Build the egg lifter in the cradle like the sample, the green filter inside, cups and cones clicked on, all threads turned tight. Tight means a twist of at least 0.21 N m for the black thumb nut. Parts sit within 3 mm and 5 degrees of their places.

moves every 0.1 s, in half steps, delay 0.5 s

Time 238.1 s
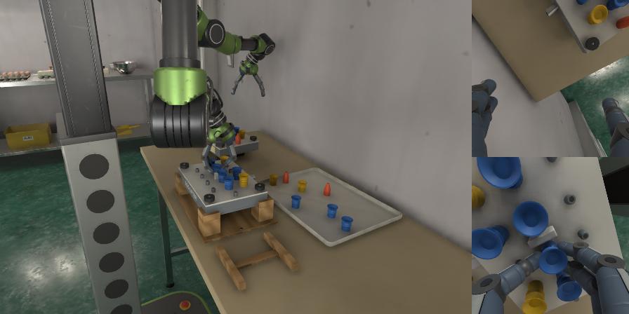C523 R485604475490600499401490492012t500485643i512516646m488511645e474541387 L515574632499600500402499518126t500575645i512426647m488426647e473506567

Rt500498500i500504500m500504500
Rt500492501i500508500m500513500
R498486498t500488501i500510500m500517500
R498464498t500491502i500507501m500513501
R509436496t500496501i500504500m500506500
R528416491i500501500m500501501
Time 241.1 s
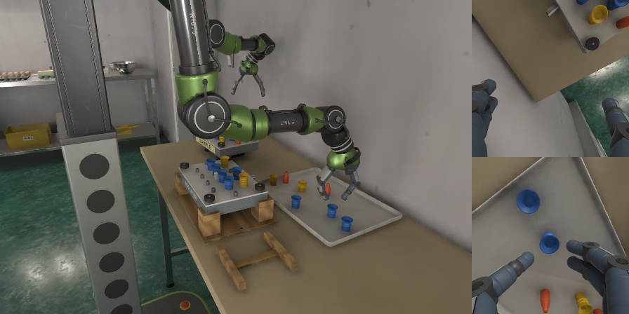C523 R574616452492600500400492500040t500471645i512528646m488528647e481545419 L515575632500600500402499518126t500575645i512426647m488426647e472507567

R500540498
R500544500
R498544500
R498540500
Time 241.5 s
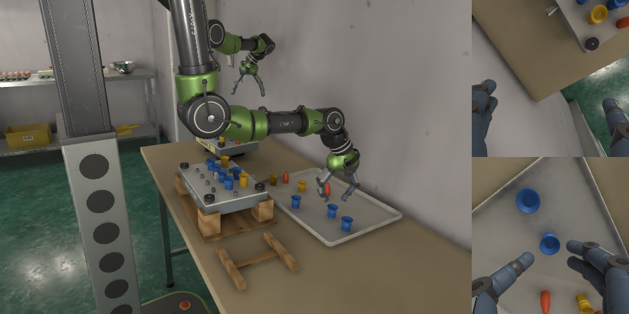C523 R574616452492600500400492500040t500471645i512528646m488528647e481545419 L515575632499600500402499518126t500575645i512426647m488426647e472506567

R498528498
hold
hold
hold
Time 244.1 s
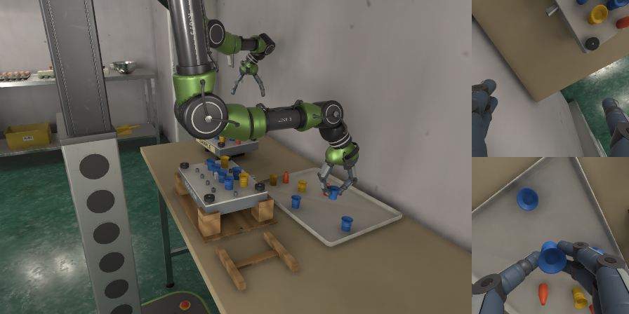C523 R569603454493600500400493497014t500484644i512517646m488513646e476545417 L515575632499600500402499518126t500575645i512426647m488426647e472506567

R328498560502472502500
R328500560502472502500
R328502560502472502500
R335510556500472502500
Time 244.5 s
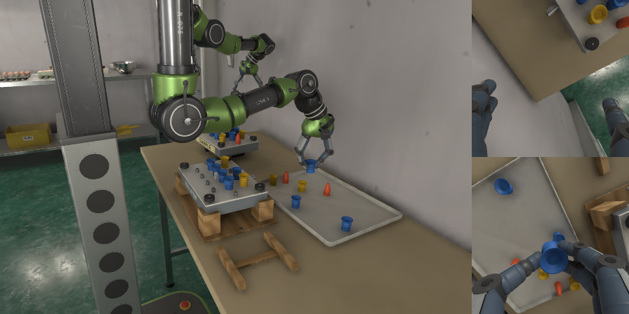C523 R549592461493600499401493486013t500485643i512517646m488513646e463544408 L515575632499600500402499518126t500575645i512426647m488426647e473506567

R350522552502476502500
R388538537502482502500
R427548523502488502500
R461540511
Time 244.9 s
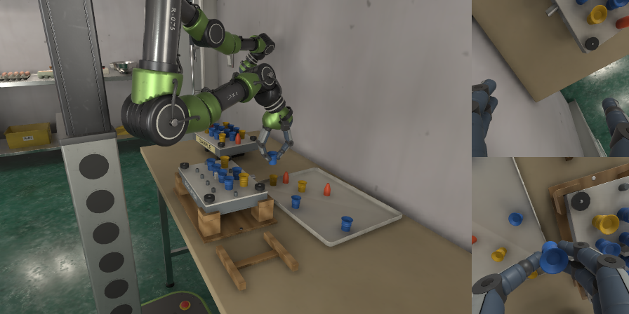C523 R522591471494600497404493471013t500485643i512517646m488513646e461542394 L515574632499600500402499518126t500575645i512426647m488426647e473506567

R483524503t500525487i500475488m500479489
Rt500519492i500479491m500483493
Rt500518492i500480491m500484493
hold
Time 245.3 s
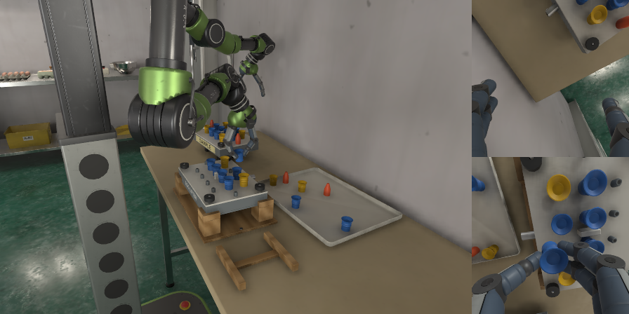C523 R500594479494600497409493459013t500485643i512517646m488513646e468541389 L515574632499600500402499518126t500575645i512426647m488426647e473506567

hold
R498508500493500503500t500524488i500477489m500481491
R496514499487500504500i500476489m500480491
R498518500t500525488
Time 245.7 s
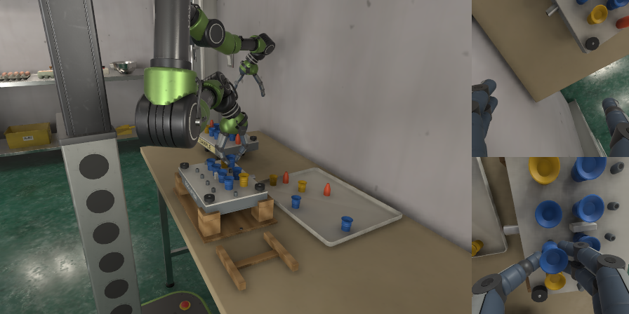C523 R497598480493600497410492458014t500484644i512517646m488513646e469541389 L515575632500600500402499518126t500575645i512426647m488426647e473506567

R498520500493500503500
R498522500
R500524498
R500524498t500526486i500474487m500479489
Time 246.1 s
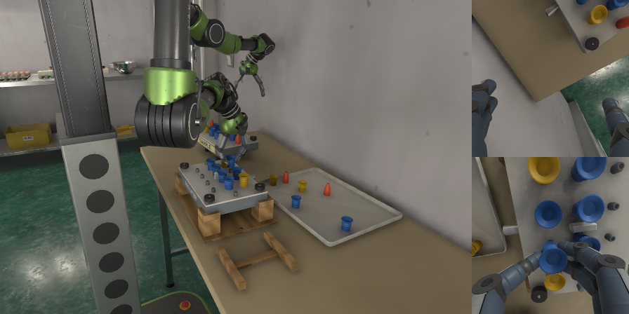C523 R497599480492600494410490458014t500484644i512517646m488513646e469541391 L515574632500600500402499518126t500575645i512426647m488426647e473506567

R500526498t500530484i500471486m500476488
R500530498t500533481i500469484m500473486
R498534498t500535478m500472485
R499534496
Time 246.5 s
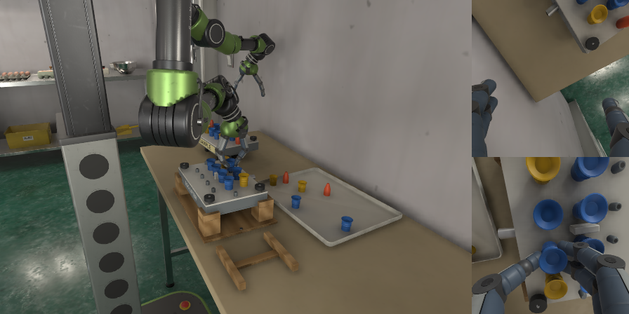C523 R496602480491599491410488458013t500484644i512517646m488513646e470542393 L515575632500600500402499518126t500575645i512426647m488426647e473506567

R499528496
R497510495
R497496495
R497494495
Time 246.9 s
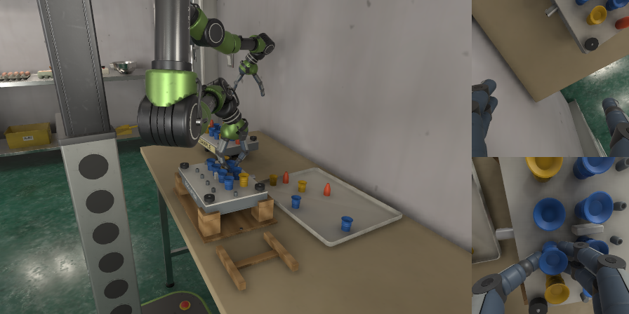C523 R497604480491599491410488458012t500485643i512516645m488512645e469542394 L515574631500600500402500518126t500575645i512426647m488426647e473506567

hold
hold
hold
R498498498500502498500t500526485i500475489m500478489
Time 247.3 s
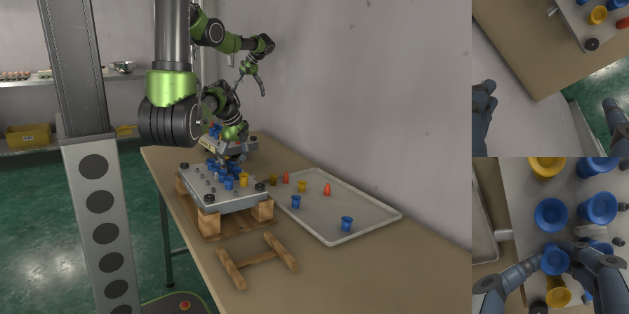C523 R497605480490599491410487458012t500486642i512517645m488513645e469542393 L515574631500600500402500518126t500575645i512426647m488426647e473506567

R498500498t500510496i500491497m500492497
Rt500499500i500501500m500501500
R498500498500500500500t500498500i500502500m500502500
Rt500498500i500504500m500503500
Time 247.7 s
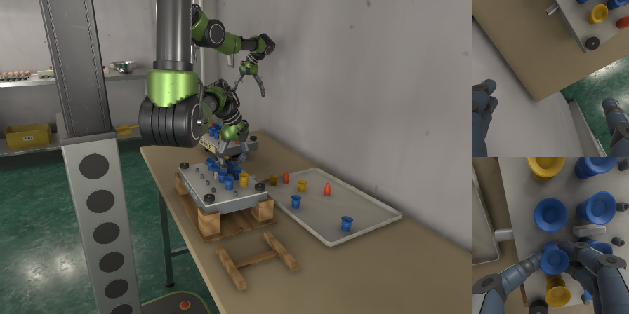C523 R497604480491599491410488458012t500486643i512517646m488513645e469542393 L515575632499600500402499518126t500575645i512426647m488426647e473506567

R498498498500502500500t500497500i500505500m500504500
R498476498t500489501i500511500m500512500
R500450498500500498500t500488502i500513501m500514501
R518422503t500492502i500514501
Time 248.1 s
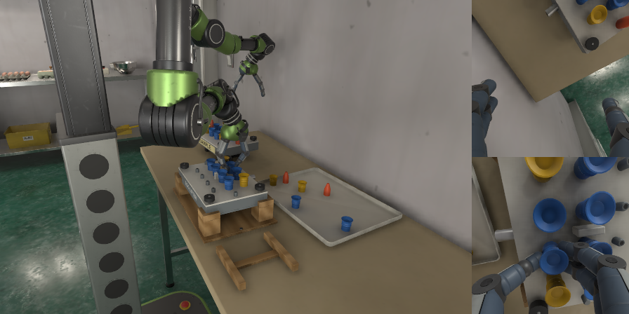C523 R497604480491599491410488459016t500483643i512518646m488515645e470542393 L515574632499600500402499518126t500575645i512426647m488426647e473506567

R546412506502500498500i500505500m500504501
R591426516502504498500i500499500
R630452522502506498500m500498500
R658476527504508499500
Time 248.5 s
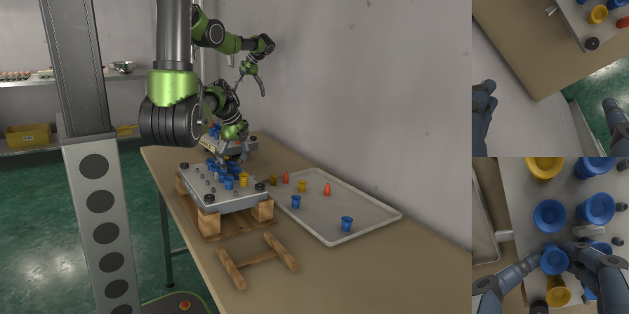C523 R497603480491599491410488459028t500477644i512522646m488522646e469542393 L515575632499600500402499518126t500575645i512426647m488426647e473506567

R668492526504508499500
R670506525505508497500
R668522524505506497500
R658548525505506495500
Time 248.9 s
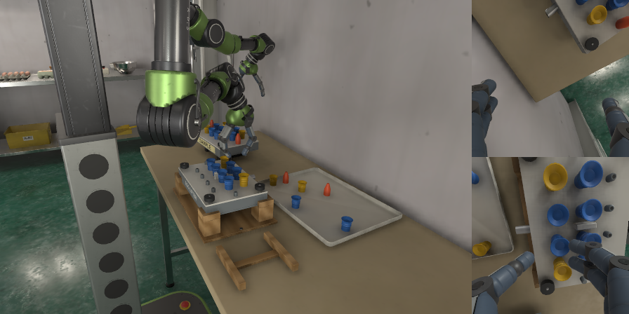C523 R505590482491599492409489459041t500471645i512530647m488529647e468543399 L515574632500600500402500518126t500575645i512426647m488426647e473506567

R642576522503506494500
R613606516503506496500
R579622510
R544614506
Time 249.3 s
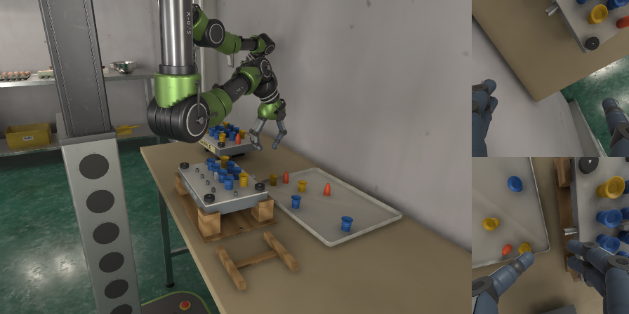C523 R532589487491599494408489463040t500471645i512528647m488528647e473545415 L515575632500600500402500518126t500575645i512426647m488426647e473506567

R520592502
R504558499
hold
R498510498
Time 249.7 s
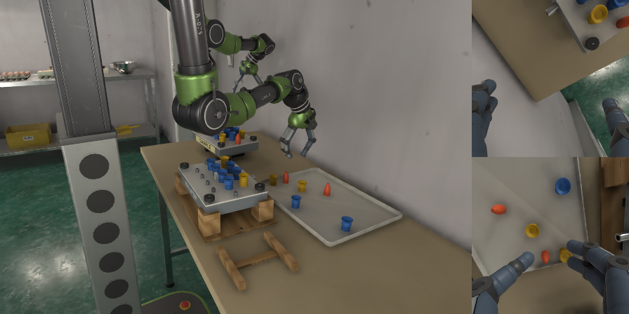C523 R556604491492600496406491466040t500471645i512528647m488528647e483544425 L515575632500600500402499518126t500575645i512426647m488426647e472507567

hold
hold
hold
hold
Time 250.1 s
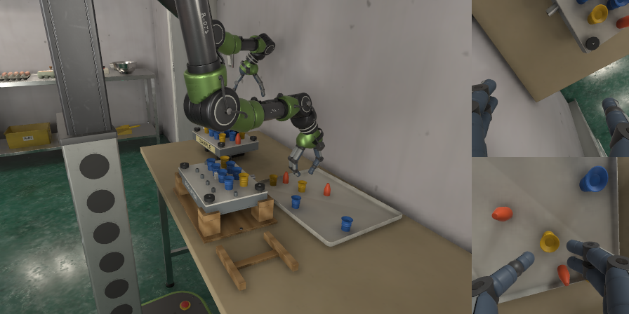C523 R559616492492600497406491467040t500471645i512528647m488528647e485544427 L515575632500600500402499518126t500575645i512426647m488426647e472507567

hold
R500498500
hold
hold
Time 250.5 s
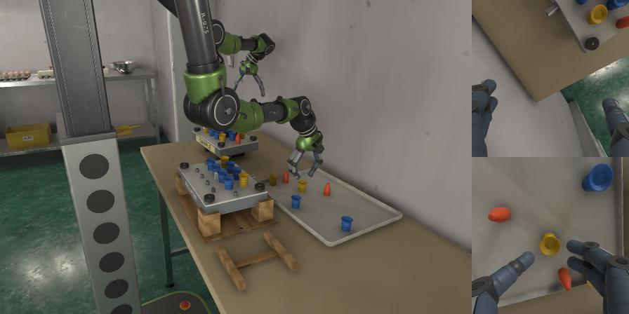C523 R559617492492600497406492467040t500471645i512528647m488528647e485544428 L515575632500600500402499518126t500575645i512426647m488426647e472506567

hold
R498518498
R499538496502500498500
R499554496
R499556496
R498540498
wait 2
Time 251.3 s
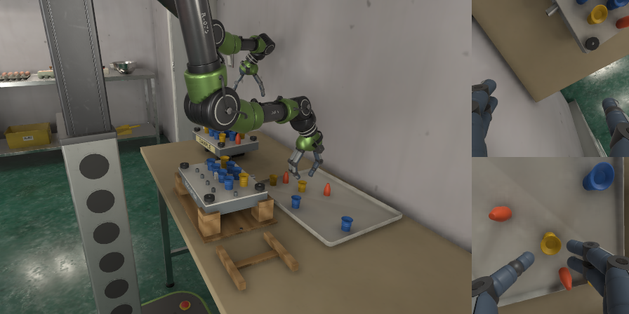C523 R559618492492600497406492466040t500471645i512528647m488528647e486543428 L515575632500600500402499518126t500575645i512426647m488426647e472507567

hold
hold
Rt500504500i500496500m500496500
R498500498500502500500t500505500i500495500m500495500
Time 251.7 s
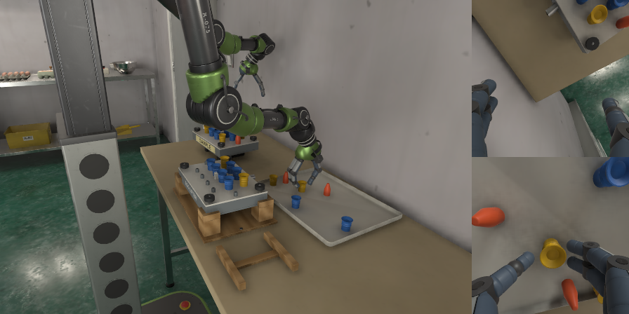C523 R559626492493600498406492467040t500471645i512528647m488528647e487543429 L515575632500600500402499518126t500575645i512426647m488426647e472507567

Rt500505500i500495500m500495500
R500500498500500500500t500505500i500495500m500495500
R500498498t500505500i500495500m500495500
Rt500505500i500495500m500495500
Rt500505500i500495500m500495500
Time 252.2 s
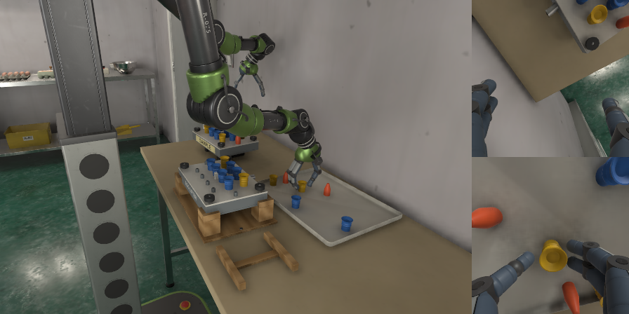C523 R559626492493600498406493466036t500473645i512527647m488526647e487543429 L515575632500600500402499518126t500575645i512426647m488426647e472507567

Rt500505500i500495500m500495500
Rt500501500i500499500m500495500
R498496498t500499500m500495500
R498478498t500507497i500494498m500496498
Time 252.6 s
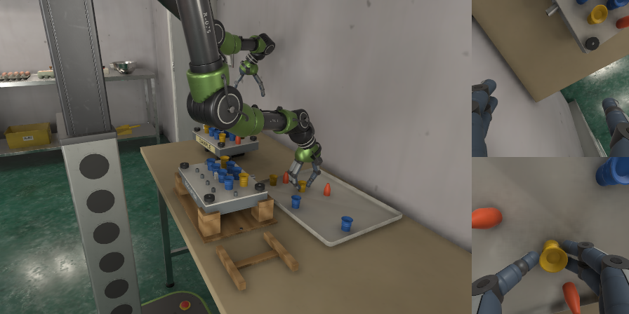C523 R559627492493600498406492467023t500480645i512520647m488520647e487543429 L515575632500600500402499518126t500575645i512426647m488426647e472507567

R496452497t500520491i500485494m500488494
R492412497500498500500t500526487i500481492m500484492
R483382495500496500500t500523489i500481492
R461362493500490500500t500523489i500480492m500482493
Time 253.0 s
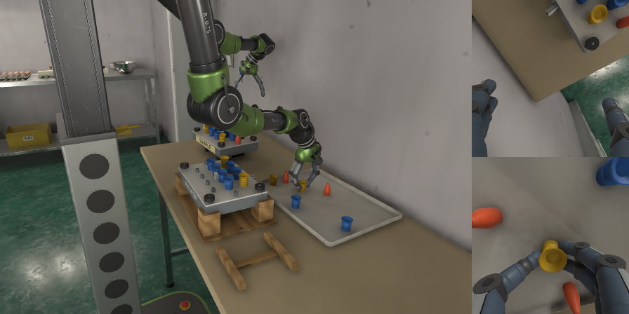C523 R559626492493600498406493467019t500481646i512519647m488516647e487543429 L515575632500600500402499518126t500575645i512426647m488426647e472507567

R431362489500482500500t500525487i500477490m500479491
R397380487500474500500t500528485i500475489m500477490
R369406482500466502500t500529484i500474488m500476489
R347438480500462502500
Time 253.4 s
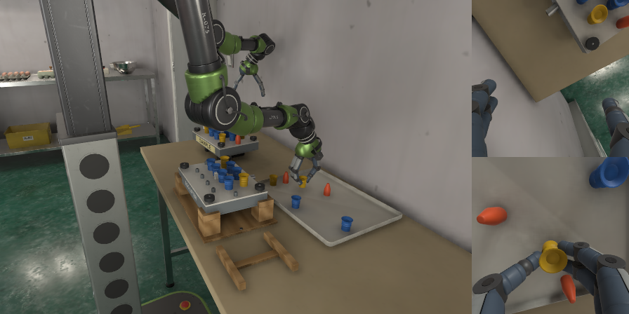C523 R558618492493600498406493466015t500485644i512517646m488515646e484544426 L515575632499600500402499518126t500575645i512426647m488426647e472507567

R335466478500458502500
R329484477500458502500
R327494477500456502500
R327498477500456502500
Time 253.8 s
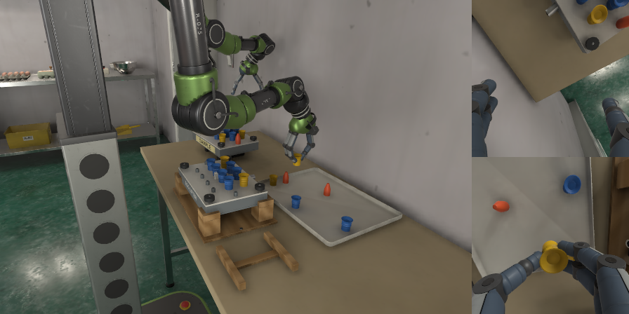C523 R544595490494600497411493455014t500485644i512517646m488515646e475545418 L515575632499600500402499518126t500575645i512426647m488426647e472506567

R327502477500456502500
R327502479500456502500
R329504477500456502500
R337512479500458502500
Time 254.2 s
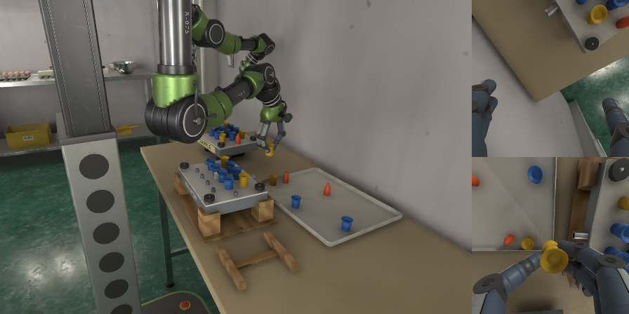C523 R518591487495600495424493435014t500485644i512517646m488515646e466544402 L515575632499600500402499518126t500575645i512426647m488426647e473506567

R351522479500462502500
R389538484500474502500
R429548489500484502500
R465540494
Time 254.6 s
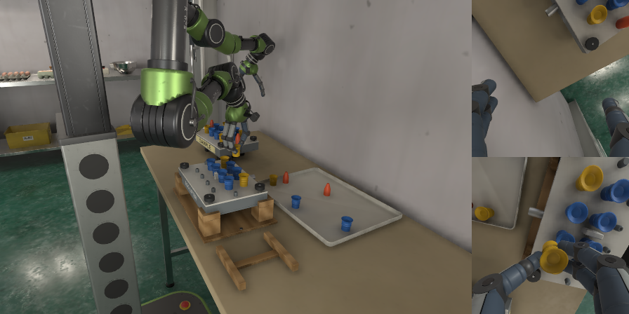C523 R494591484496600494439493421014t500485644i512517646m488515646e470540387 L515574632499600500402499518126t500575645i512426647m488426647e473506567

R484522497502496502500
hold
R496502497
Rt500528485i500473488
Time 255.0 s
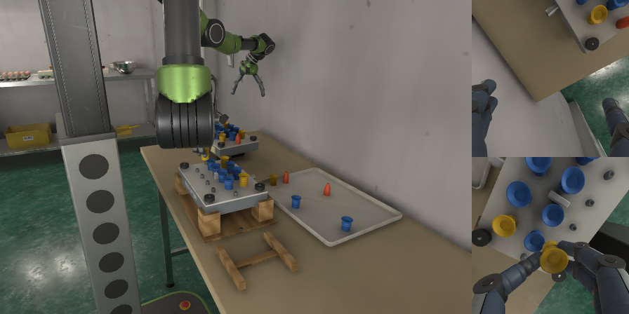C523 R472594481498600493456493411014t500485644i512517646m488515646e480539384 L515574632499600500402499518126t500575645i512426647m488426647e473506567

hold
hold
R498506500496500501500t500532481i500470485m500473486
R496512501491500503500t500535479i500468483m500471485
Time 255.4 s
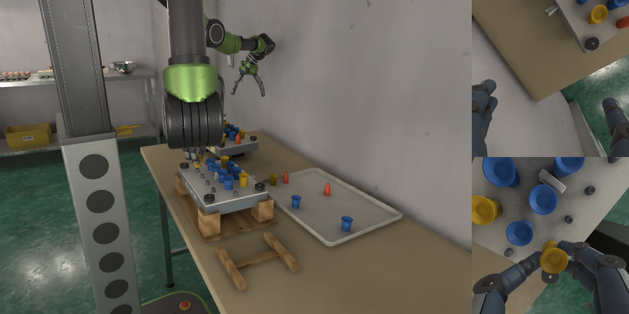C523 R469598481497600493458493410014t500485644i512517646m488515646e481539384 L515575632500600500402499518126t500575645i512426647m488426647e473506567

R496518501491500503500t500535478i500467482m500470484
R498520500
R498524500t500531483i500471486m500474487
R500522500t500526487i500475488m500478490
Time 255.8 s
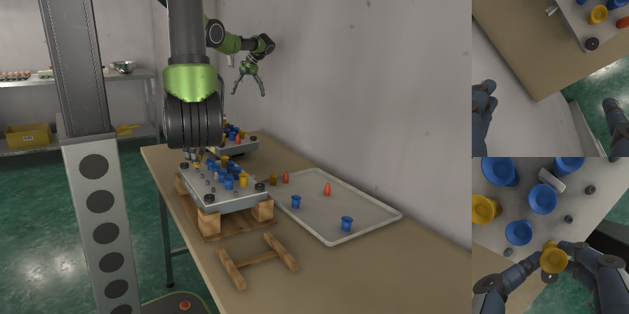C523 R469599481497600493458492410014t500485644i512517646m488515646e480539384 L515575632500600500402499518126t500575645i512426647m488426647e473506567

R500524500t500525488i500475489m500479490
R500528498t500528485i500472487m500476488
R500530498t500532482i500470485m500473486
R500534498t500536476i500468484m500471485
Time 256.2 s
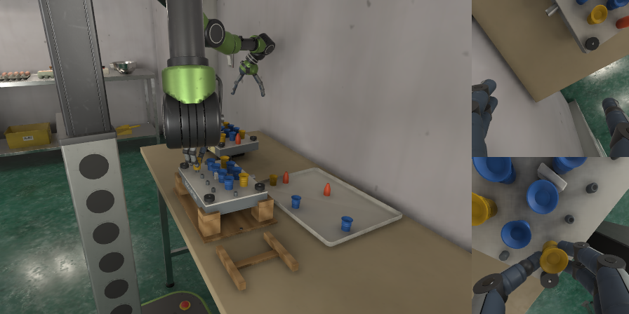C523 R469602481496599489458488410013t500485644i512517646m488514646e479540386 L515575632500600500402499518126t500575645i512426647m488426647e473506567

R500530498
R498522498t500534478
R499508496
R499494494
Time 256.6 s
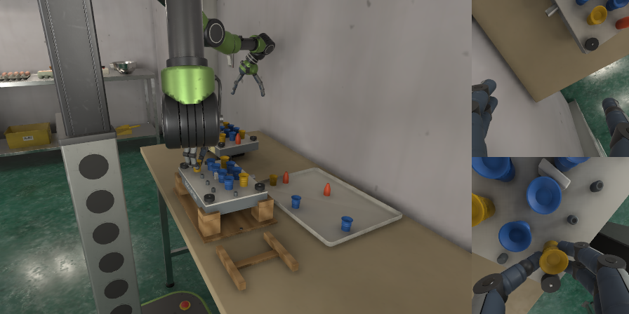C523 R469604481496599489458488410013t500486644i512517646m488514645e479540387 L515574631500600500402500518126t500575645i512426647m488426647e473506567

R499492496
hold
R499494496
hold
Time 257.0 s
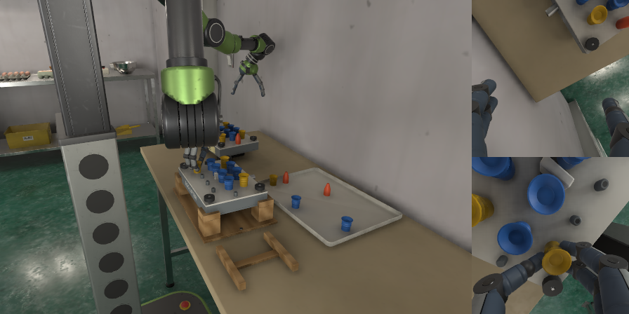C523 R469605481495599489458488410011t500488642i512519646m488514645e479540387 L515574632500600500402500518126t500575645i512426647m488426647e473506567

hold
hold
R498496498t500518491i500482493m500484493
R498498500500502500500t500500499i500499500m500499500
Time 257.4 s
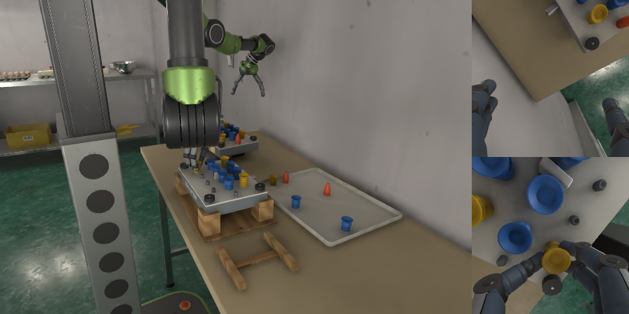C523 R469604481495599489458488410012t500488642i512519646m488514646e479540387 L515575632499600500402499518126t500575645i512426647m488426647e473506567

Rt500499500i500501500m500501500
R498500500500500500500t500498500i500503500m500502500
R498500498t500497500i500503500m500503500
R498496498t500491501i500507500m500510500
R499476496t500487502i500508499m500513500
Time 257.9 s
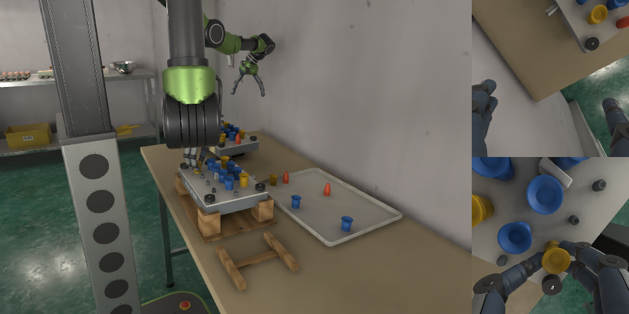C523 R469604481496599489458488410014t500487642i512519647m488515646e479540386 L515575632499600500402499518126t500575645i512426647m488426647e473506567

R503452496t500490502i500505499
R518426489500506500500t500494502i500501500m500505500
R542416479500514498500m500501500
R582430462500528498500
R616456446500540498500t500499500
